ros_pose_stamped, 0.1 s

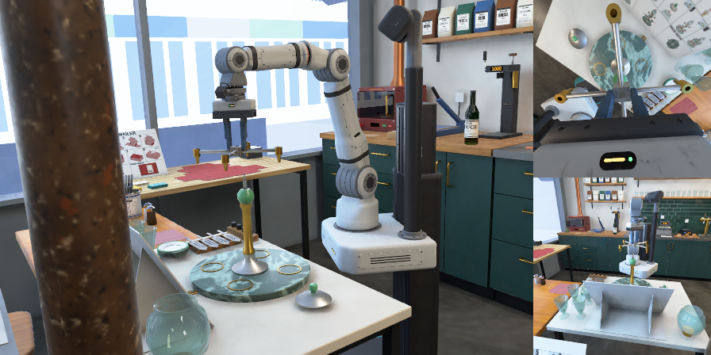R 467 262 391, 0 0 -100, 96 -29 0, 30. Base. Camera 496 1560 557, -8 -98 -20, -99 9 -5
pose: {position: {x: 0.4668, y: 0.2618, z: 0.3909}, orientation: {x: -0.803, y: -0.595, z: -0.001, w: 0.001}}
gripper: {position: 0.0298}
base: {forward: 0.0000, left: 0.0000, turn_left: 0.000}

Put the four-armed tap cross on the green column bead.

pose: {position: {x: 0.4614, y: 0.2564, z: 0.3847}, orientation: {x: -0.801, y: -0.599, z: -0.001, w: 0.001}}
gripper: {position: 0.0012}
base: {forward: 0.0001, left: 0.0000, turn_left: 0.000}
